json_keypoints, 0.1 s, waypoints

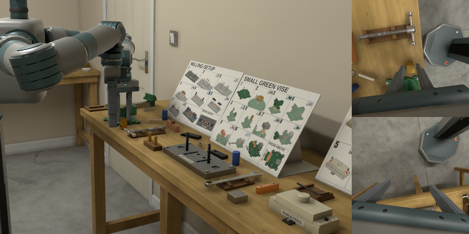R 375 -370 189, 0 0 -100, 0 100 0, 128. L 434 125 51, 0 0 -100, -94 -34 0, 37. Base. Camera 343 -1667 535, 17 95 -26, 98 -17 2
{"right": {"points": [375.1, -370.5, 308.5, 374.8, -444.5, 188.5, 374.7, -296.5, 188.6]}, "left": {"points": [434.3, 124.9, 171.1, 407.3, 114.8, 51.1, 460.8, 134.3, 51.0]}, "base": [0.0, 0.0, 0.000]}

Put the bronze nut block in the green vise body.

{"right": {"points": [375.3, -370.3, 308.5, 375.2, -444.3, 188.5, 375.1, -296.3, 188.5]}, "left": {"points": [434.0, 125.3, 168.1, 424.7, 121.4, 48.1, 443.5, 128.2, 48.1]}, "base": [0.3, 0.4, 0.000]}
